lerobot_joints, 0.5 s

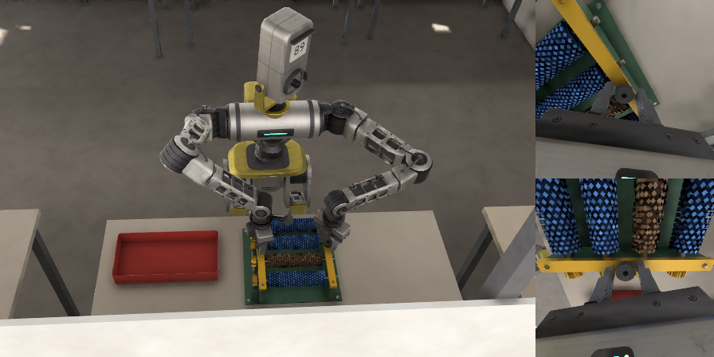R joints 119 16 -131 114 -73 52 161, 364 -66 918, 0 0 -100, 98 18 0, 39. L joints 85 46 -93 119 84 -86 -154, 373 155 918, 0 0 -100, 73 68 0, 39. Torso joints 416. Base. Camera 1327 -186 2346, -65 9 -75, 10 99 3
{"right_j1.pos": 119.1, "right_j2.pos": 16.3, "right_j3.pos": -130.8, "right_j4.pos": 113.9, "right_j5.pos": -72.5, "right_j6.pos": 51.9, "right_j7.pos": 160.8, "right_grip.pos": 35, "left_j1.pos": 85.3, "left_j2.pos": 46.3, "left_j3.pos": -93.4, "left_j4.pos": 118.7, "left_j5.pos": 84.0, "left_j6.pos": -85.6, "left_j7.pos": -154.5, "left_grip.pos": 36, "t1.pos": 416.0, "forward.pos": 0.0, "left.pos": 0.0, "turn_left.pos": 0.0}

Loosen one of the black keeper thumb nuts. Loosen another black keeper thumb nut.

{"right_j1.pos": 119.1, "right_j2.pos": 16.4, "right_j3.pos": -130.8, "right_j4.pos": 113.9, "right_j5.pos": -72.5, "right_j6.pos": 51.9, "right_j7.pos": 160.8, "right_grip.pos": 4, "left_j1.pos": 85.3, "left_j2.pos": 46.4, "left_j3.pos": -93.3, "left_j4.pos": 118.7, "left_j5.pos": 84.0, "left_j6.pos": -85.6, "left_j7.pos": -154.3, "left_grip.pos": 3, "t1.pos": 416.1, "forward.pos": -0.1, "left.pos": 0.0, "turn_left.pos": 0.0}
